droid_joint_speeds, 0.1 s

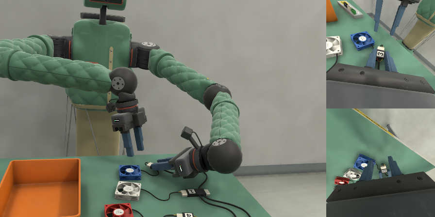R joints 93 19 -92 88 -93 73 -159, 860 119 48, 19 23 -95, -76 65 1, 42. L joints 80 30 -79 52 141 -106 80, 917 184 27, -59 -68 -44, -76 65 1, 23. Torso joints 532. Camera 1680 14 442, -93 20 -30, 18 98 10

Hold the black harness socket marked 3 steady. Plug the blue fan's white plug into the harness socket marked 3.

[0.11, 0.11, 0.09, 0.15, 0.09, 0.13, 0.04, 0.62, -0.03, -0.01, 0.00, -0.02, -0.02, 0.00, -0.03, 1.00, 0.000]
